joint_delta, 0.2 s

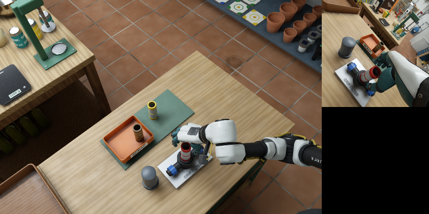R joints 8 36 123 16 -94 40, 446 -384 1014, 4 1 -100, 89 -45 4, 64, tips 15 8 125, 21 87 126, 4 87 125, -13 87 122, -28 90 109. Torso joints 403. Base. Camera 472 69 2012, 6 -53 -84, -100 -3 -5

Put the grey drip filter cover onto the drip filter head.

R528539517563477495508t500496500i500503500m500503500r500503500l500502500 B500500500
